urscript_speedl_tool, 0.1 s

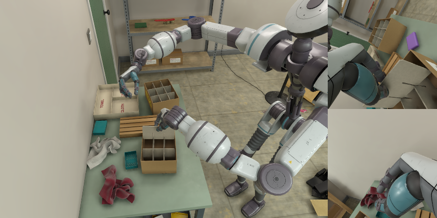R -180 770 990, 33 46 -82, -93 0 -37, 13, tips 22 41 153, 30 75 155, 6 74 154. L -38 893 848, -47 88 8, -4 6 -100, 0, tips 22 -49 153, 31 -66 155, 6 -67 154. Base. Camera 1084, -1 67 74, 100 1 0

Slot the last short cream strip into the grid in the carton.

speedl(in_tool([0.000, 0.000, 0.000, 0.00, 0.00, 0.00]), a=5) # right
rq_move(227) # right
set_thumb([0.000, 0.000, 0.000]) # right
set_index([0.000, 0.000, 0.000]) # right
set_middle([0.000, 0.000, 0.000]) # right
speedl(in_tool([0.031, 0.005, 0.061, 0.00, 0.00, 0.00]), a=5) # left
rq_move(255) # left
set_thumb([0.000, 0.000, 0.000]) # left
set_index([0.000, 0.000, 0.000]) # left
set_middle([0.000, 0.000, 0.000]) # left
set_base([0.000, 0.000, 0.00])
